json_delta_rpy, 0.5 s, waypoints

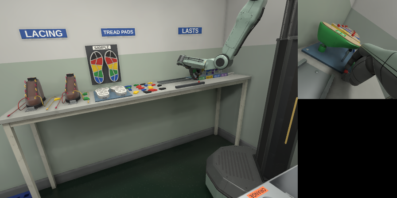R 431 -382 844, -14 -29 -95, -68 -66 30, 6, tips 19 38 149, 21 74 150, 8 52 89, -13 48 79. Base. Camera 292 1085 1111, 38 -87 -31, -92 -38 -7

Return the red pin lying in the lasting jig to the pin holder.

{"arm": {"position": {"x": -0.4, "y": 0.5, "z": -0.9}, "rotation": {"roll": 0.1, "pitch": 0.8, "yaw": 0.1}, "grip": 0.00, "thumb": {"thumb_x": 0.7, "thumb_y": 4.6, "thumb_z": -0.2}, "index": {"index_x": 0.0, "index_y": -3.6, "index_z": 0.0}, "middle": {"middle_x": 0.0, "middle_y": 0.0, "middle_z": -0.2}, "ring": {"ring_x": 0.0, "ring_y": 0.0, "ring_z": 0.7}}}
